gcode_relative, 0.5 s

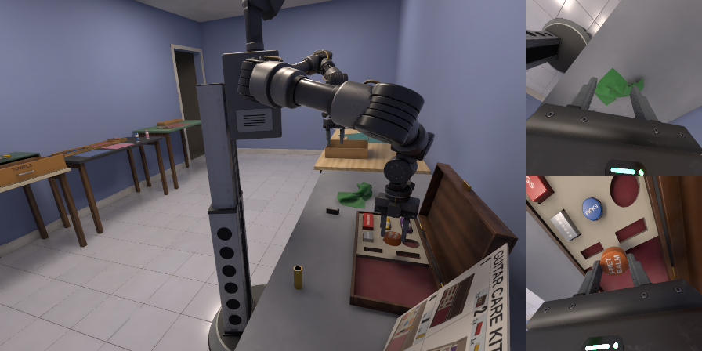R 453 -336 96, -1 0 -100, 86 -52 -1, 45. L 400 280 253, 1 0 -100, 97 26 1, 59. Base. Camera 125 -1067 546, -7 95 -32, 100 5 -6

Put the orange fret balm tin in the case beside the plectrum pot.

T1 G91 G1 X72.9 Y53.6 Z-30.8 A0.0 B0.0 C0.0 S35.5
